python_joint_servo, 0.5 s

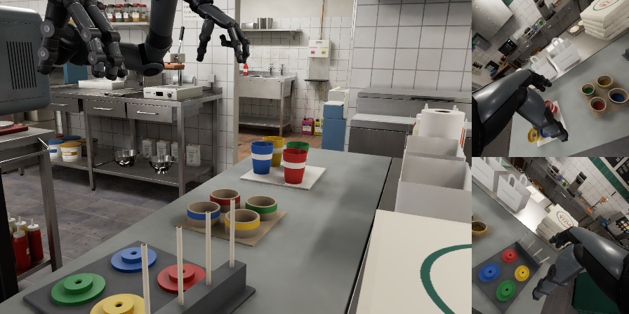R joints 77 94 -55 131 80 -74 61, 536 -224 367, 0 0 -100, 100 0 0, 96, tips 17 -13 122, 29 106 123, 6 107 125, -18 107 121. L joints 33 72 -1 126 69 -97 43, 529 300 373, 0 0 -100, -100 0 0, 96, tips 17 11 122, 29 -104 124, 6 -105 125, -13 -40 67. Torso joints 760. Camera 923 -662 392, -33 91 -26, 94 34 1
right.servo_j([1.338, 1.634, -0.967, 2.290, 1.396, -1.300, 1.067])
right.gripper.move(0.096)
right.move_thumb(0.017, -0.013, 0.122)
right.move_index(0.029, 0.106, 0.123)
right.move_middle(0.006, 0.107, 0.125)
right.move_ring(-0.018, 0.107, 0.121)
left.servo_j([0.572, 1.255, -0.022, 2.200, 1.196, -1.696, 0.754])
left.gripper.move(0.096)
left.move_thumb(0.017, 0.011, 0.122)
left.move_index(0.029, -0.104, 0.124)
left.move_middle(0.006, -0.105, 0.125)
left.move_ring(-0.013, -0.040, 0.067)
torso.move(0.760)

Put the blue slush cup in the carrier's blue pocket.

left.servo_j([0.334, 1.220, 0.073, 2.119, 1.138, -1.530, 0.531])
left.gripper.move(0.092)
left.move_thumb(0.017, 0.008, 0.123)
left.move_index(0.029, -0.101, 0.125)
left.move_middle(0.006, -0.101, 0.125)
left.move_ring(-0.013, -0.041, 0.067)
